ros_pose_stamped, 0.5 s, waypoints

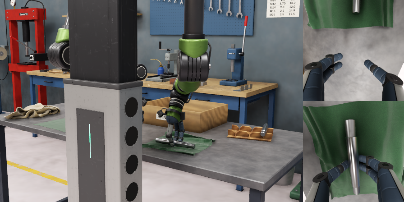R 273 -30 18, 3 0 -100, 100 8 3, 17, tips 0 -17 144, 12 18 146, -12 18 146. L 252 173 62, 22 0 -98, -98 0 -22, 52, tips 0 35 145, 12 -34 147, -12 -34 147. Base. Camera -1011 -862 458, 79 59 -17, 60 -80 0
right_pose: {position: {x: 0.2728, y: -0.0299, z: 0.0176}, orientation: {x: 0.678, y: 0.735, z: 0.009, w: 0.010}}
right_gripper: {position: 0.0175}
right_thumb: {thumb_x: 0.0000, thumb_y: -0.0166, thumb_z: 0.1441}
right_index: {index_x: 0.0115, index_y: 0.0180, index_z: 0.1460}
right_middle: {middle_x: -0.0115, middle_y: 0.0179, middle_z: 0.1461}
left_pose: {position: {x: 0.2518, y: 0.1733, z: 0.0622}, orientation: {x: -0.702, y: 0.703, z: -0.079, w: 0.079}}
left_gripper: {position: 0.0520}
left_thumb: {thumb_x: 0.0000, thumb_y: 0.0349, thumb_z: 0.1453}
left_index: {index_x: 0.0115, index_y: -0.0343, index_z: 0.1468}
left_middle: {middle_x: -0.0115, middle_y: -0.0342, middle_z: 0.1467}
base: {forward: 0.0000, left: 0.0000, turn_left: 0.000}

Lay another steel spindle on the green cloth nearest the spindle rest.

right_pose: {position: {x: 0.2727, y: -0.0302, z: 0.0172}, orientation: {x: 0.678, y: 0.735, z: 0.009, w: 0.010}}
right_gripper: {position: 0.0287}
right_thumb: {thumb_x: 0.0000, thumb_y: -0.0258, thumb_z: 0.1460}
right_index: {index_x: 0.0115, index_y: 0.0254, index_z: 0.1470}
right_middle: {middle_x: -0.0115, middle_y: 0.0253, middle_z: 0.1471}
left_pose: {position: {x: 0.2516, y: 0.1732, z: 0.0623}, orientation: {x: -0.702, y: 0.703, z: -0.079, w: 0.079}}
left_thumb: {thumb_x: 0.0000, thumb_y: 0.0351, thumb_z: 0.1453}
left_index: {index_x: 0.0115, index_y: -0.0345, index_z: 0.1464}
left_middle: {middle_x: -0.0115, middle_y: -0.0344, middle_z: 0.1469}
base: {forward: 0.0001, left: 0.0000, turn_left: 0.000}
